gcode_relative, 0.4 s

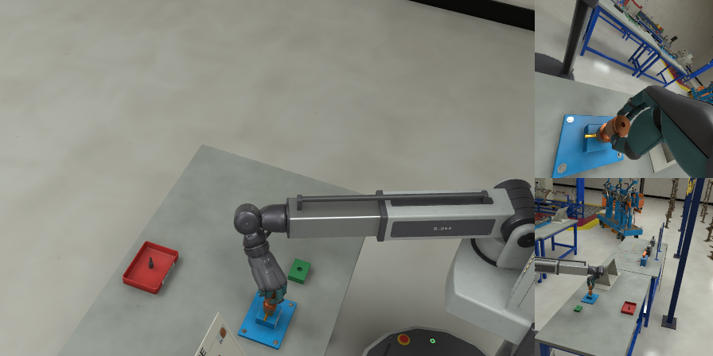R 535 379 950, 0 0 -100, -91 43 0, 30, tips 15 23 122, 24 68 123, 6 67 123, -8 29 64, -17 31 56. Camera 158 1344 2378, 29 -66 -70, -88 -47 8

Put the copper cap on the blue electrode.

G91 G1 X-0.2 Y0.1 Z-9.3 A0.0 B0.0 C0.0 S15.1
M100 (thumb) 0.9 7.6 -3.2
M100 (index) -0.4 -4.4 -1.2
M100 (middle) -0.2 -4.0 -1.0
